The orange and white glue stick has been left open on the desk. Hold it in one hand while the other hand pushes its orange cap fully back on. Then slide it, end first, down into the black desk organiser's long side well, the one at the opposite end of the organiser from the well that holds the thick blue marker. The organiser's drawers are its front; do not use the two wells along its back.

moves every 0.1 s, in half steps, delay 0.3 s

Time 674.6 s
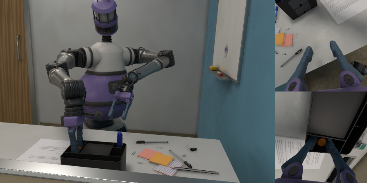C512 R450598439508599486489487402021e410540518 L478593516475574438407501537052e544529606

hold
R499498498
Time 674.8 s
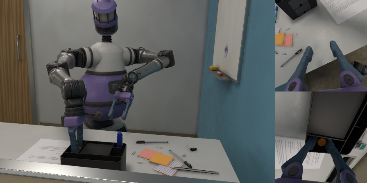C512 R450598439508599486489487402022e411540518 L478593516475574438407501537052e544529606

R501498497
R501498497
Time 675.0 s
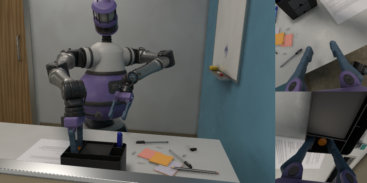C512 R450599439508599486489487401033e410540518 L478593516475574438407501537052e544529606

hold
R500498500
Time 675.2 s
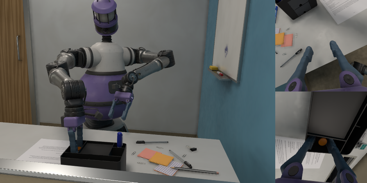C512 R450599439507599486489487401033e411540518 L478593516475574438407501537052e544529606

hold
hold
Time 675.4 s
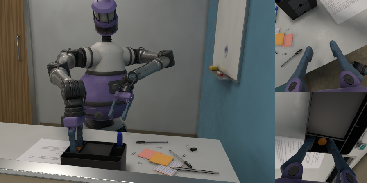C512 R450598438508599486489487401033e411540518 L478593516475574438407501537052e544529606

hold
R500492500
R500482500
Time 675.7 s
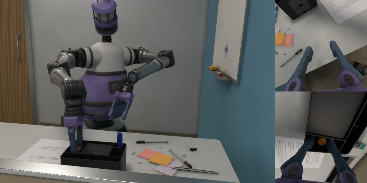C512 R450598438508599486489487401033e411540518 L478593516475574438407501537052e544529606

R501472502
R500464504
R502454514494500501500
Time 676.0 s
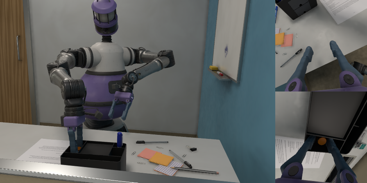C512 R450597438508599486489487401033e411539518 L478593516475574438407501537052e544529606

R503446525487500501500
R501442537485500500500
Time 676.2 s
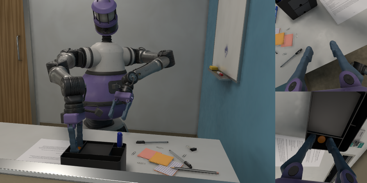C512 R450594439508599486489487401033e409537518 L478593516475574438407501537052e544529606

R506438550483500501500
R508440560483500501500
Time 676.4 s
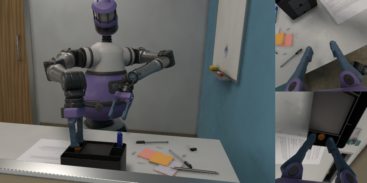C512 R451590440507598484489485402033e405537517 L478593516475574438407501537052e544529606

R507450558486500502500
R505466544490500502500
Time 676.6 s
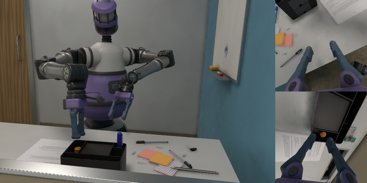C512 R451581445507597476489477403033e391534517 L478593516475574438407501537052e544529606

R504484522494500501500
hold
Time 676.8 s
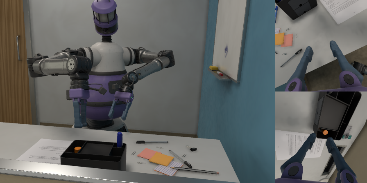C512 R451575452506595470489470405033e385533518 L478593516475574438407501538052e544529606

hold
hold
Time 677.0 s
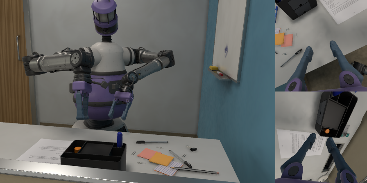C512 R452572456506594467489467406033e383532519 L478593516475574438407501538052e544529606

hold
hold
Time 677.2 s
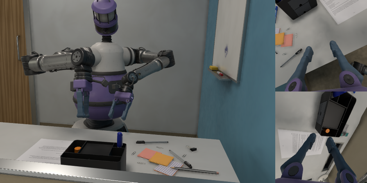C512 R452572456506594465489466407033e382532519 L478593516475574438407501537052e544529606

hold
hold
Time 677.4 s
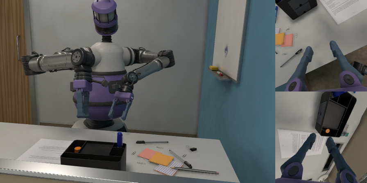C512 R452572456506594466489466406033e382532519 L478593516475574438407501537052e544529606

hold
hold
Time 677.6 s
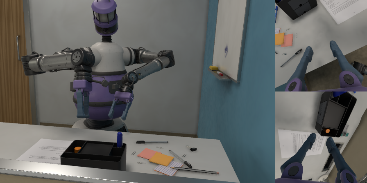C512 R452572456506594466489466406033e382532519 L478593516475574438407501537052e544529606

hold
hold
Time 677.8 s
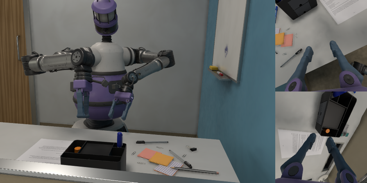C512 R452572456506594466489466406033e382532519 L478593516475574438407501537052e544529606

hold
hold
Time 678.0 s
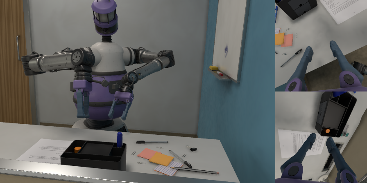C512 R452572456506594466489466406033e383532519 L478593516475574438407501537052e544529606

done
